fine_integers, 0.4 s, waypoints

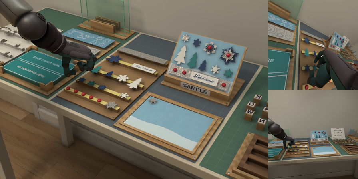R 454 -243 43, 3 -4 -100, 63 -78 5, 17, tips 17 24 106, 17 70 108, 6 43 75, -10 40 66, -21 39 59. Base. Camera -425 -611 644, 80 18 -58, 21 -98 -2
45404,-24265,4335,29143,10326,298,1716,1691,2433,10643,1692,6959,10761,647,4339,7453,-963,3991,6594,-2134,3891,5940,0,0,0

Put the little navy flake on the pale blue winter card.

45844,-23932,787,29139,10328,296,1702,1691,2457,10643,1672,6943,10752,649,4340,7464,-967,3982,6594,-2063,3900,5881,-17,8,0
